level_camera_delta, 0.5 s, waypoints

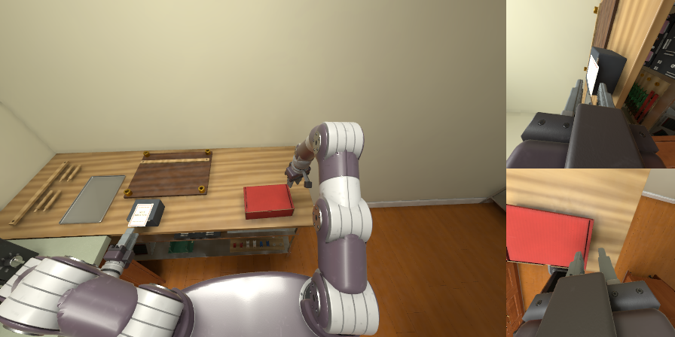R 189 688 536, -1 99 14, 91 -5 42, 30. L -506 761 322, 0 13 99, 2 99 -13, 29. Base. Camera 852, 0 74 67, 100 0 0

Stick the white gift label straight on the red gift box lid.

R500500501 L499512545504499501496 B500500500
